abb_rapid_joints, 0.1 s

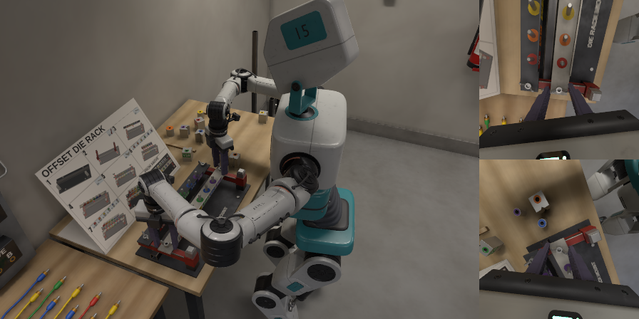R joints 87 24 -82 115 -90 97 -135, 356 -51 82, 0 -1 -100, -73 69 -1, 48. L joints 118 65 -120 109 -80 82 136, 425 335 82, 0 0 -100, -100 -9 0, 48. Torso joints 312. Base. Camera 28 982 1004, 18 -75 -63, -97 -23 -1
T_ROB_R: MoveAbsJ [87.0,23.6,-82.2,114.9,-89.9,97.4,-135.4], vmax, fine, tool0;
T_ROB_R: g_MoveTo 47.6;
T_ROB_L: MoveAbsJ [118.4,64.5,-120.4,108.8,-80.1,82.1,135.7], vmax, fine, tool0;
T_ROB_L: g_MoveTo 47.7;
Set_torso [312.0];
Set_base [0.0,0.0,0.0];

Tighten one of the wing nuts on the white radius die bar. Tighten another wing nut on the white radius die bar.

T_ROB_R: MoveAbsJ [86.9,23.7,-82.1,115.0,-90.0,97.5,-157.8], vmax, fine, tool0;
T_ROB_L: MoveAbsJ [118.3,64.6,-120.2,108.8,-80.1,82.2,157.9], vmax, fine, tool0;
